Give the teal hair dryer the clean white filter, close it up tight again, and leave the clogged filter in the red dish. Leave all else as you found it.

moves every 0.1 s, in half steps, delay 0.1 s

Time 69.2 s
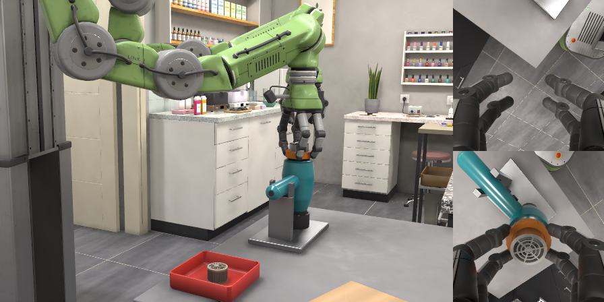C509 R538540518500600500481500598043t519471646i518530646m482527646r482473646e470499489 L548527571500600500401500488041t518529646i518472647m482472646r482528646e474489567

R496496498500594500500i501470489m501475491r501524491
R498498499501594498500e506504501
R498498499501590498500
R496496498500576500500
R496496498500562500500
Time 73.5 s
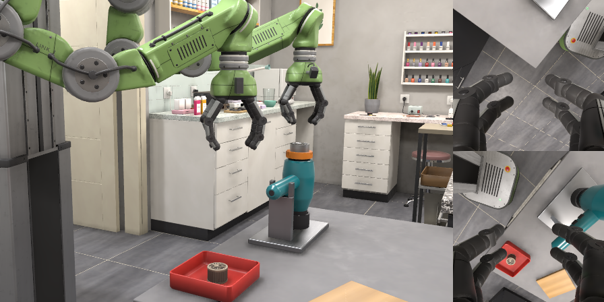C509 R500533500500600501598500522061t519461647i518539647m482539646r482461646e433499473 L548527571500600500401500488041t518529646i518472647m482472646r482528646e475489567

hold
hold
hold
hold
R496500500
hold
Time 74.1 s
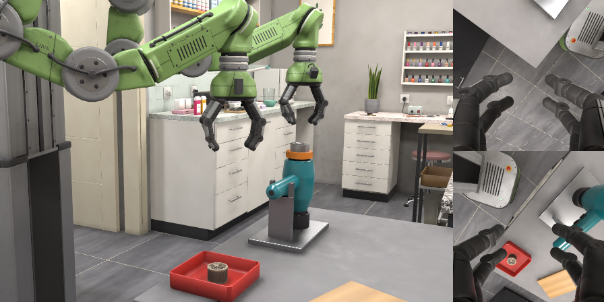C509 R500534500499600500598500522061t519461647i518539647m482539646r482461646e433499473 L548527571500600500401500488041t518529646i518472647m482472646r482528646e475489567

hold
R498500499
hold
hold
hold
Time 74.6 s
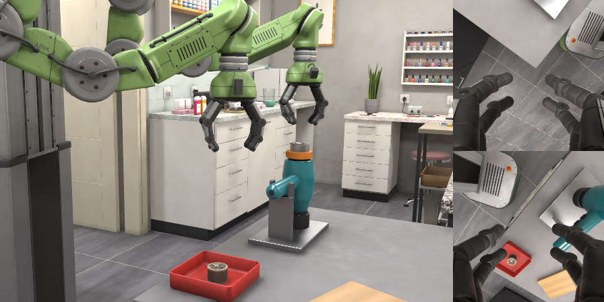C509 R500534500499600500598501522061t519461647i518539647m482539646r482461646e433499473 L548527571500600500401500488041t518529646i518472647m482472646r482528646e475489567

hold
hold
hold
hold
hold
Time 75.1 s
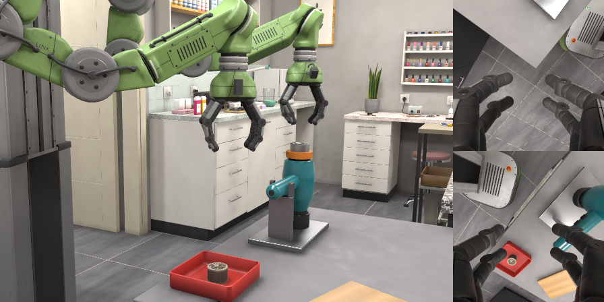C509 R500534500499600500598501522061t519461647i518539647m482539646r482461646e433499473 L548527571500600500401500488041t518529646i518472647m482472646r482528646e475489567

done
